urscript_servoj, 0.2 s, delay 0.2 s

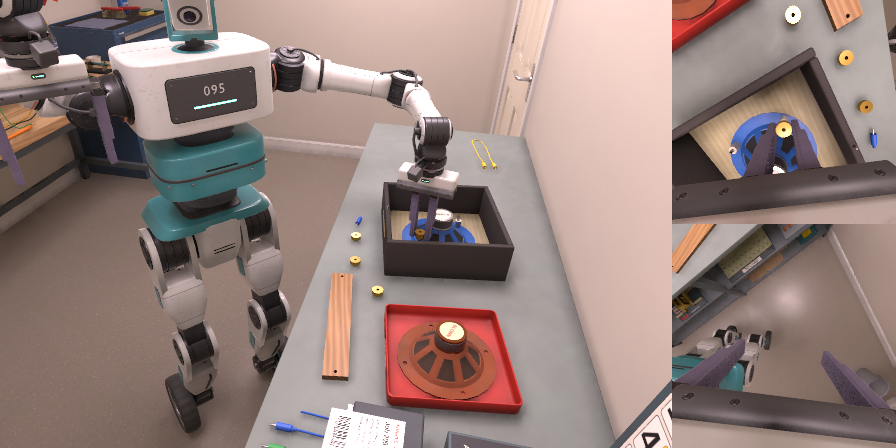R joints -1 120 36 116 -47 103 -139, 297 -325 361, 0 0 -100, 0 -100 0, 128. L joints 72 58 -73 94 -99 92 155, 482 344 74, 0 0 -100, -86 -51 0, 24. Torso joints 401. Base. Camera 1121 -373 717, -67 49 -55, 58 82 2
servoj([-0.0261, 2.0860, 0.6319, 2.0239, -0.8281, 1.8001, -2.4189]) # right
rq_move(0) # right
servoj([1.2587, 1.0201, -1.2804, 1.6374, -1.7302, 1.6027, 2.6971]) # left
rq_move(206) # left
set_torso([0.401])
set_base([0.000, 0.000, 0.0000])

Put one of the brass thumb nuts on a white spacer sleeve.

servoj([1.2445, 1.0184, -1.2860, 1.6332, -1.7389, 1.5854, 2.6642]) # left
rq_move(228) # left
set_base([0.000, 0.000, 0.0002])
